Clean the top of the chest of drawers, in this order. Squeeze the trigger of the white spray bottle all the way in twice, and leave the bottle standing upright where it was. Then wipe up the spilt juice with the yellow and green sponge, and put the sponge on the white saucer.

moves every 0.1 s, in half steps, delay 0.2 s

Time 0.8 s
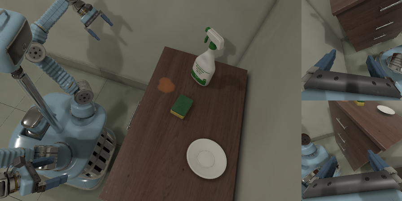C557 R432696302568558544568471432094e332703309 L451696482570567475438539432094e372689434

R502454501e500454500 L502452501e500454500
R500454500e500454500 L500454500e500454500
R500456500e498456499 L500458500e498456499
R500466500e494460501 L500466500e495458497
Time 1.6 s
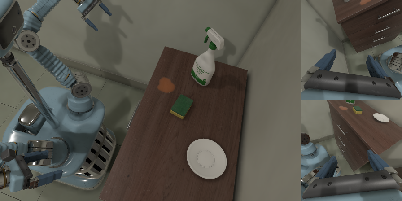C557 R432681302569558544568471432094e331686309 L451682482570567475438539432094e372672433

hold
L514496497499498497500
L532494495496494495500
L563492490493488488500
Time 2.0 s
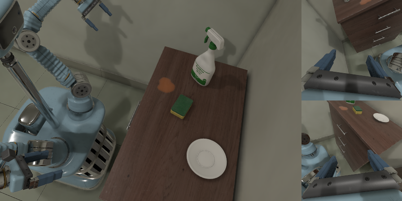C557 R432681302569558544568471432094e331686309 L451682482570567475438539432094e372672433

L590490489490482483500
L609488485489480478500
L619488485487478477500
L623486483486476474500
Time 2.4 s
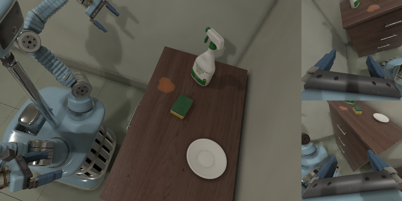C557 R432681302569558544568471432094e331686309 L464681480577560479448540425094e374671432

L623486483486476474500
L622484481486474474500
L621484479486474474500
L617482471486474474500
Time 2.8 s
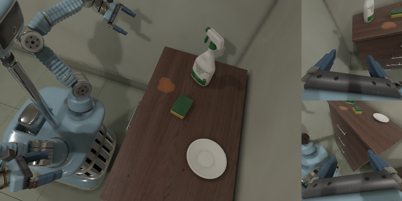C557 R432681302569558543568471432094e331686309 L488679477588545487467540415094e379669431

L613480466485476473500
L611478457485474473500
L609476451486474471500
L604474440486472471500
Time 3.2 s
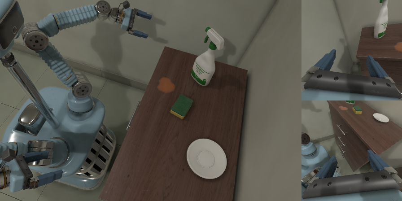C557 R432681302569558543568471432094e331686309 L511676471596529499488535407094e385666433

L594472436485474473500
L587470426485474473500
L581468420486474474500
L574466413488476472500
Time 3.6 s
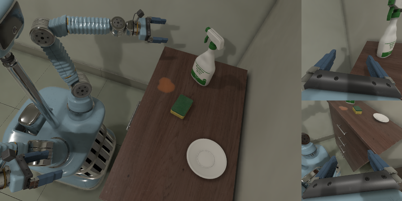C557 R432681302569558543568471432094e331686309 L531671460598512515511526404094e393664438

L568466411488476472500
L565466404488476472500
L561466404486476474500
L557466406486478474500
